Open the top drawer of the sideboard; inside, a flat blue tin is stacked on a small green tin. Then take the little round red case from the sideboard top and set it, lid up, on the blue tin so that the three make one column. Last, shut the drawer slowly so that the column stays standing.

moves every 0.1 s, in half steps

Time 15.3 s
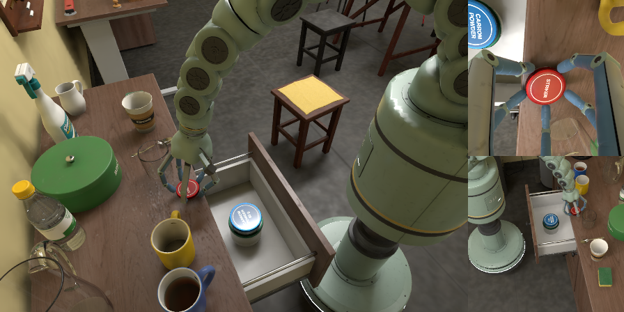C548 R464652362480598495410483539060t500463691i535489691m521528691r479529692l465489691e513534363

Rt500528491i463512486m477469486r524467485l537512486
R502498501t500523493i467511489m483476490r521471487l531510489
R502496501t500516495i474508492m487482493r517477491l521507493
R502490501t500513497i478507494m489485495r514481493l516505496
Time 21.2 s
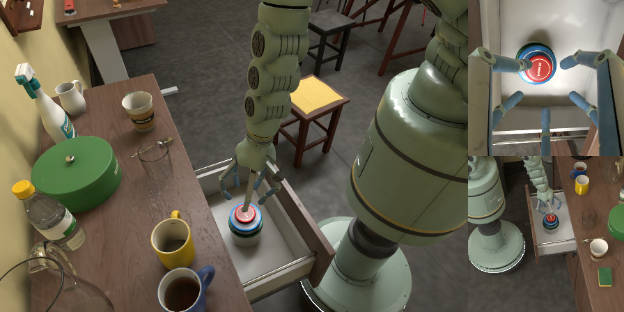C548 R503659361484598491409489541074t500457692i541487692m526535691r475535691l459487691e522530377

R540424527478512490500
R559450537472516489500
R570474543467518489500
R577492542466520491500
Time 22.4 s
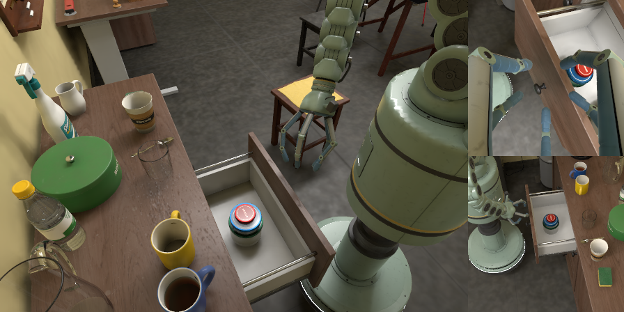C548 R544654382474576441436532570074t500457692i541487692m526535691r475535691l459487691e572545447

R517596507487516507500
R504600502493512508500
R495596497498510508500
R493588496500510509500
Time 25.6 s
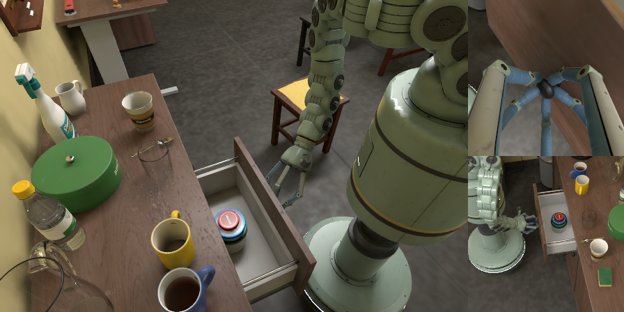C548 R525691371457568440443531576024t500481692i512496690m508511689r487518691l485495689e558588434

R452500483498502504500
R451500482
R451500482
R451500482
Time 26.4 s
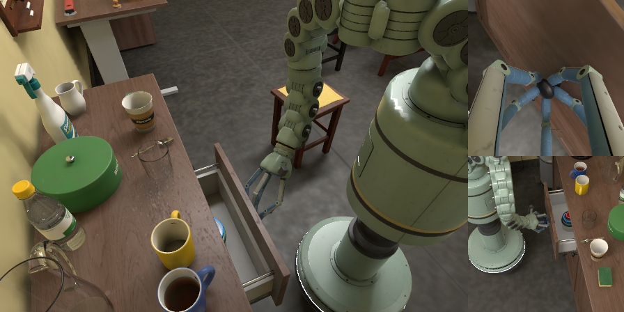C548 R509691364458568440443531576024t500481692i512496690m508511689r487518691l485495689e541586423

R452500483
R451500482
R451500482
R451500482
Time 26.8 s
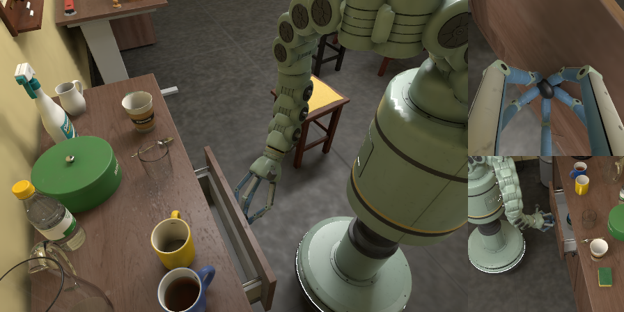C548 R501691361458568440443531576024t500481692i512496690m508511689r487518691l485495689e533586417

R451500482
R449500481498502504500
R451500482
R451500482
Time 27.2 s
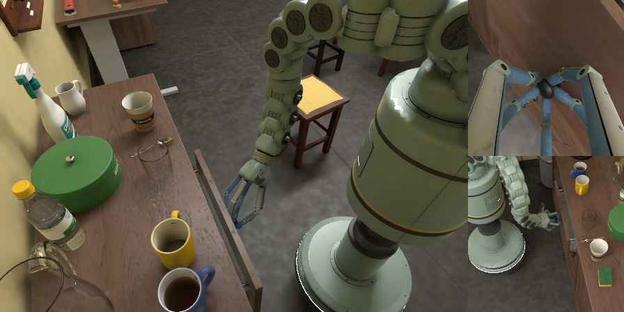C548 R493691358458568440443532576024t500481692i512496690m508511689r487518691l485495689e527585411

R451500482
R451500482
R456500485
R462500486
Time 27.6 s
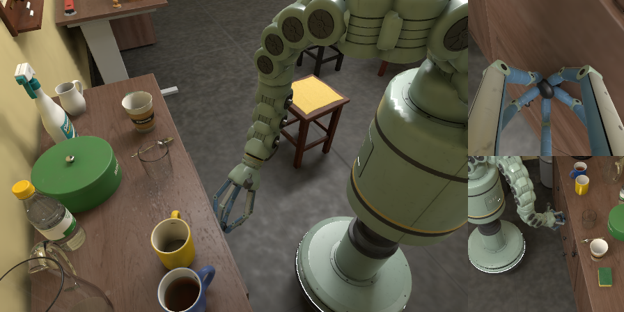C548 R485691354458568440443532576024t500481692i512496690m508511689r487518691l485495689e521585405

R467500489
R471500491
R474500493
R479500493
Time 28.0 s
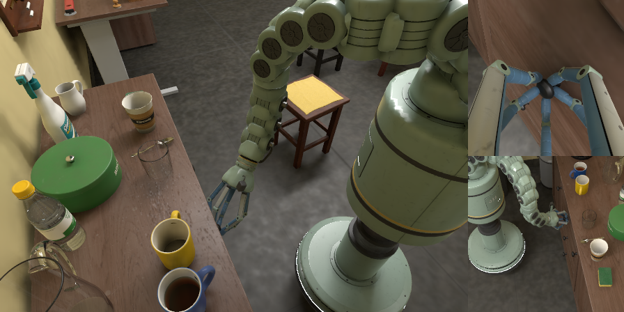C548 R482691353458568440443532576024t500481692i512496690m508511689r487518691l485495689e519585403

R482500495
hold
hold
R491500500t500521491i477507488m486481489r516477489l525508489
R497500501t500502499i498501499m499498499r502498499l503501499
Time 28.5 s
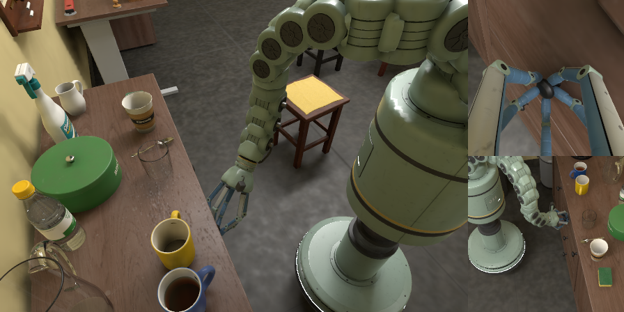C548 R481691353458568440443532576025t500481692i512496690m508511689r487518691l485495690e519585402

R501500503t500499500i501500500m500501500r500501500l499500500
R506498506t500499500i501500500m501501500r499501500l498499500
R513496509t500499500i501500500m501501500r499501500
R521490516t500498499i501500499m501501499l497499500
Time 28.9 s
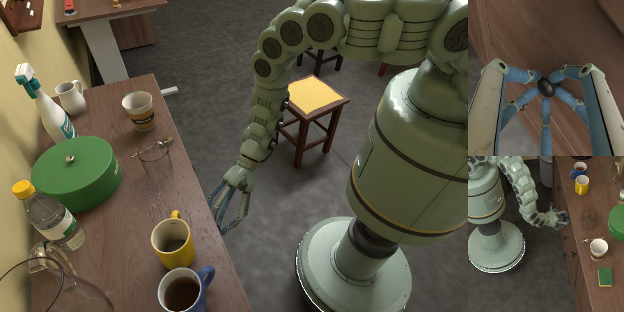C548 R482690354457567440443531576033t500478692i519494692m512517691r485521692l483494690e520586404

R535480528t500493499i509497499m504506499r496506500l492497501
R549474539t500488500i514495498m507510499r493510500l486495501
R557472541t500485500i520494500m511515501r491513500l482494501
R564472542t500487500i516495501m510513501r492511500l484495501
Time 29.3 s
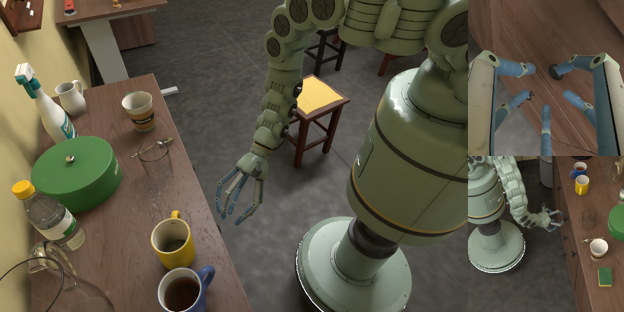C548 R493685362456567440443531577064t500462691i536488691m521529691r476532692l465489691e529581415

R565474540t500492500i508497501r496506500
R560480533r499501500
R540484527
R525490516
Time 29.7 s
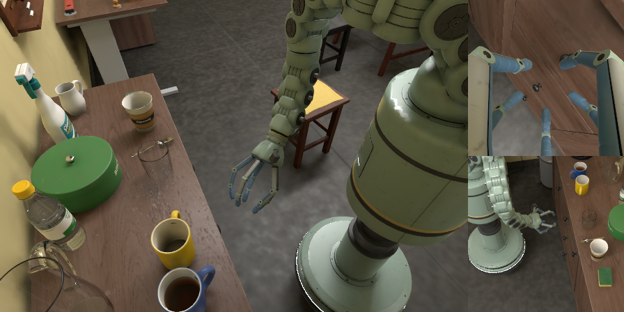C548 R503681369456567440443531577074t500457691i541487692m525535691r474536692l459487691e542578428

R512496507
hold
hold
hold
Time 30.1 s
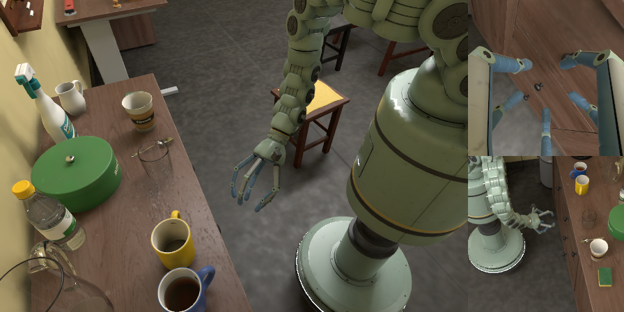C548 R504681369456567440443531576074t500457691i541487692m525535691r474535692l459487691e543577430

hold
hold
hold
hold
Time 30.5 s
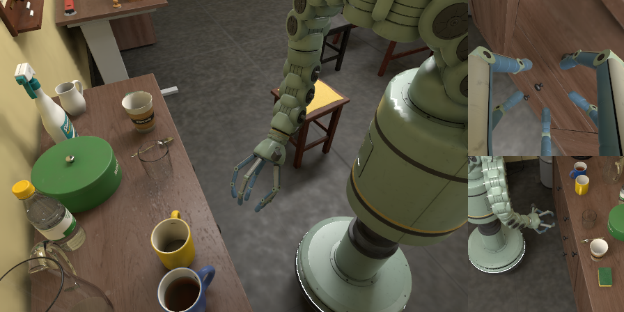C548 R504681369457567440443531576074t500457691i541487692m525535691r474535692l459487691e543577430

hold
hold
hold
hold
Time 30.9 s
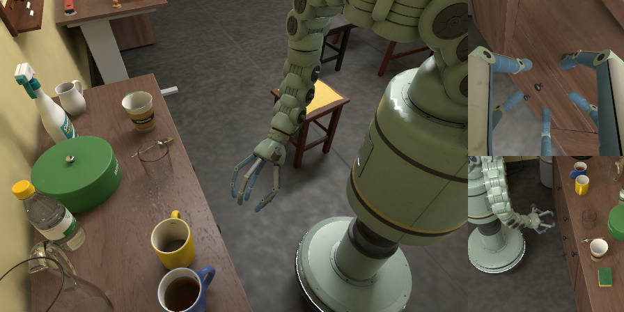C548 R504681369457567440443531576074t500457691i541487692m525535691r474535692l459487691e543577430

done
